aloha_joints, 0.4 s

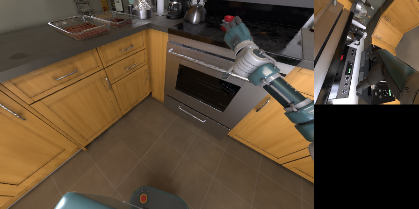R joints 76 43 -65 91 -8 -37 6, 775 -183 1000, 88 -48 -3, 46 82 34, 96, tips 15 -12 123, 21 106 124, 4 106 125, -13 107 122, -28 104 102. Torso joints 462. Base. Head 16 49. Camera 129 18 1180, 63 18 -75, 27 -96 0
[1.329, 0.745, -1.143, 1.588, -0.141, -0.651, 0.102, 1.00, 0.015, -0.012, 0.123, 0.021, 0.106, 0.124, 0.004, 0.106, 0.125, -0.013, 0.107, 0.122, -0.028, 0.104, 0.102, 0.462, 0.000, 0.000, 0.000, 0.277, 0.853]

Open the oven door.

[1.336, 0.709, -1.049, 1.545, 0.176, -1.078, 0.532, 1.00, 0.015, -0.012, 0.123, 0.021, 0.106, 0.124, 0.004, 0.106, 0.125, -0.013, 0.107, 0.122, -0.028, 0.104, 0.102, 0.461, 0.000, 0.000, 0.000, 0.277, 0.853]
